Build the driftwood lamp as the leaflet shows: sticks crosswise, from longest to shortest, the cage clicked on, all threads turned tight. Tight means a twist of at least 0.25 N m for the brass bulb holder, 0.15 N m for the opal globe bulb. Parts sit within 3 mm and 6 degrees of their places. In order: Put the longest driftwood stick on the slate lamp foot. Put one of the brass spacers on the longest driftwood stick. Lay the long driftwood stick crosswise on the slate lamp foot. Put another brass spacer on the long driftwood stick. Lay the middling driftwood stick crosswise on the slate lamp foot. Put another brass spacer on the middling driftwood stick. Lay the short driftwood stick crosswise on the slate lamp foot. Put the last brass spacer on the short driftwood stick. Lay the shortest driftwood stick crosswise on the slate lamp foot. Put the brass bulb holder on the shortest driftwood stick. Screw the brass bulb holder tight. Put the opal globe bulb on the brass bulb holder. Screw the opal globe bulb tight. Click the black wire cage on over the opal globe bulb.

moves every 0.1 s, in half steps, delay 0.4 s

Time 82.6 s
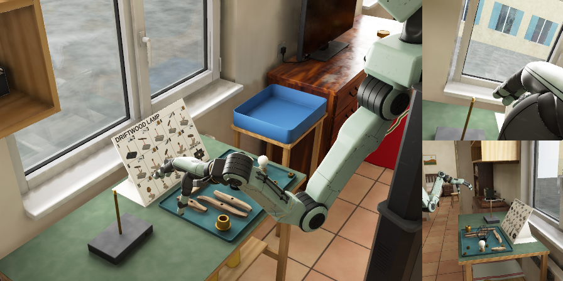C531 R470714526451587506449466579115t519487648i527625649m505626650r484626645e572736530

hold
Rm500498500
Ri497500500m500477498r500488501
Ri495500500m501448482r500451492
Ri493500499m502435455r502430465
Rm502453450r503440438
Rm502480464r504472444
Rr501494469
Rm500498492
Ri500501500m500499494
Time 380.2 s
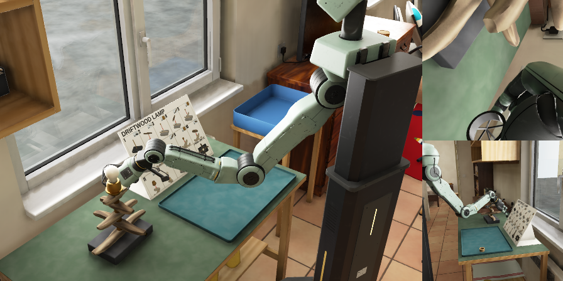C531 R414774613473570566422524442033t519519649i519588650m508553577r486551568e534745597

R586488465502504499500
R588496464502508499500
R588500460500510500500
R580508450499518498500
R568514441501526497500
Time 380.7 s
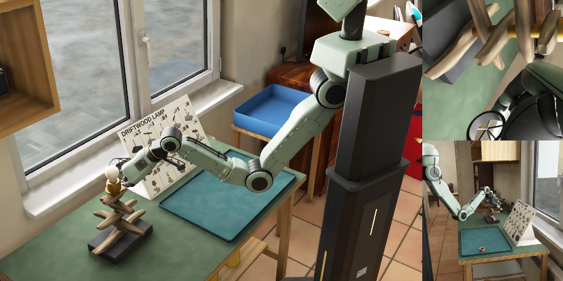C531 R426761605464570562430524432033t519519649i519588650m508553577r486551568e543751595

R552522434502532499500
R541528431502536499500
R531532432502538499500
R523532434500538500500
R520530434500536500500
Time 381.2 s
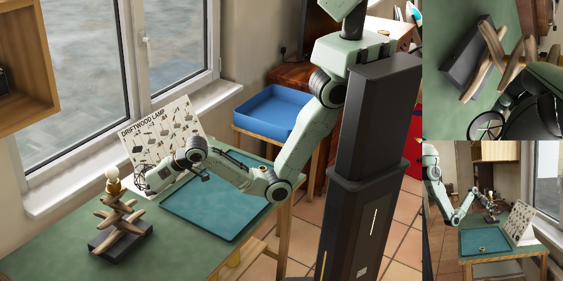C531 R451761592472570566422524442033t519519649i519589650m508553577r486551568e558758590

R519530436500534500500
R518530446500526500500
R514530460500518500500
R508528470500512500500
R506528478500508500500
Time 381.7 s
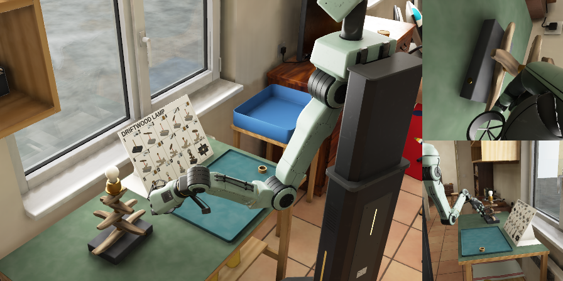C531 R461770574497570572407524473033t519519649i519588650m508553577r486551568e558757579

R505528481
R504528482
R505528484
R503530485
R503530485
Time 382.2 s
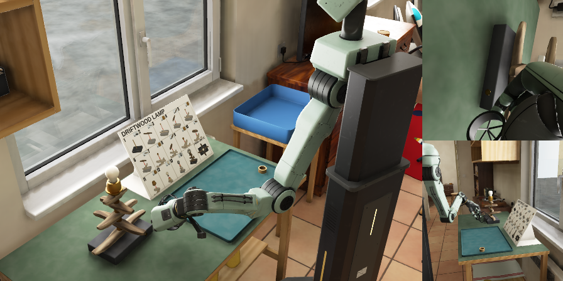C531 R464777564509570571404524489033t519519649i519588650m508553577r486551568e556755573

R503528485
R504526486
R502522487
hold
R501502497
